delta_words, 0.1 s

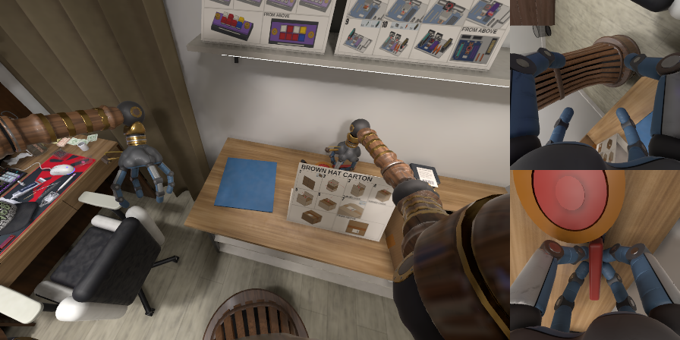R 476 866 707, 0 100 0, 68 0 74, 25, tips 0 -23 177, 21 5 176, 4 22 176, -20 -4 176. L -376 605 364, 12 74 -66, -79 47 39, 129, tips 0 74 179, 75 0 179, 0 -75 178, -75 0 178. Base. Camera 903, 0 78 62, 100 0 0

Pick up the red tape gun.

R up 1 tipaway 0 close 17t500523486i473483483m489472481r528514481 L right 0 open 1t500499500i500500500m500500500r500500500 B500500500
